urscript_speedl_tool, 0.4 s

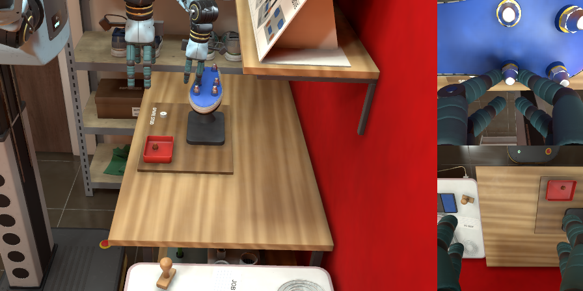R -159 522 1061, 0 100 0, -2 0 100, 112, tips 19 -66 131, 19 66 131, -19 66 131, -19 -66 131. L -51 705 1390, -13 99 0, -2 0 -100, 14, tips 18 15 132, 19 -15 132, -19 -13 131, -19 14 131. Base. Camera 940, 3 57 82, 100 -5 0

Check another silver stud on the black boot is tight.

speedl(in_tool([0.000, 0.000, 0.000, 0.00, 0.00, 0.00]), a=5) # right
rq_move(0) # right
set_thumb([0.000, 0.000, 0.000]) # right
set_index([0.000, 0.000, 0.000]) # right
set_middle([0.000, 0.000, 0.000]) # right
set_ring([0.000, 0.000, 0.000]) # right
speedl(in_tool([0.001, -0.010, 0.000, 0.07, 0.00, 0.49]), a=5) # left
rq_move(255) # left
set_thumb([0.000, -0.044, -0.022]) # left
set_index([0.000, 0.068, -0.038]) # left
set_middle([0.000, 0.062, -0.037]) # left
set_ring([0.000, -0.061, -0.035]) # left
set_base([0.000, 0.000, 0.000])
